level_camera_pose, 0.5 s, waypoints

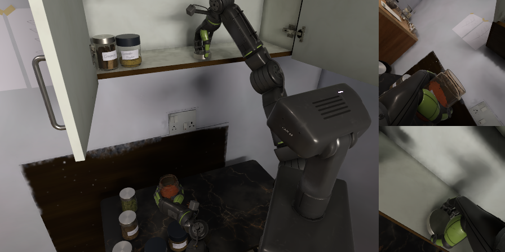R 50 270 1025, -2 100 2, -36 -3 93, 64, tips 16 9 125, 21 88 125, 3 88 125, -13 81 122, -28 83 109. L -77 711 728, -3 -1 100, 100 -1 3, 51, tips 17 -13 123, 20 -80 124, 3 -77 125, -12 -80 122, -29 -96 106. Camera 1000, 0 51 86, 100 0 0
R513568506498600502464497593064t500500500i500500500m500500500r500500500l500500500 L481678432497499600600499503051t500500500i500500500m500500500r500500500l500500500

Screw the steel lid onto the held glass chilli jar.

R520565486493599515460483590049t501544488i499471496m501485498r500495499 L481678432497499600600499503037t502456487i500523496m501514496r500505499l501502501
